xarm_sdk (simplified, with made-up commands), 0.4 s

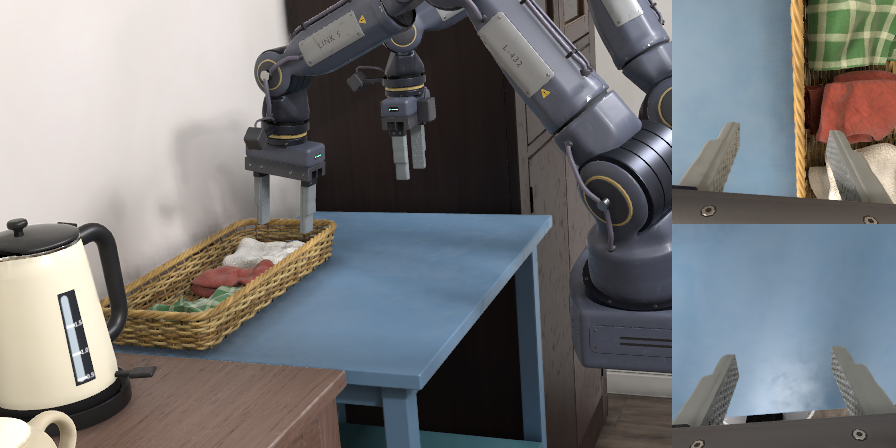R 481 -139 932, 0 0 -100, 0 -100 0, 70. L 584 133 917, 13 -2 -99, 98 -13 13, 65. Base. Camera -159 1558 1337, 41 -88 -26, -91 -39 -10
right.set_servo_cartesian([480.5, -138.7, 932.1, 179.9, -0.1, -0.1])
right.set_gripper_position(542)
left.set_servo_cartesian([583.6, 133.2, 916.5, 172.5, -0.1, 82.2])
left.set_gripper_position(505)
base.move(0.0, 0.0, 0.0)

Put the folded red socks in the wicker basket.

right.set_servo_cartesian([480.8, -138.8, 932.0, 179.9, -0.1, -0.1])
left.set_servo_cartesian([516.6, 156.3, 930.9, 179.4, 0.2, 75.7])
left.set_gripper_position(544)
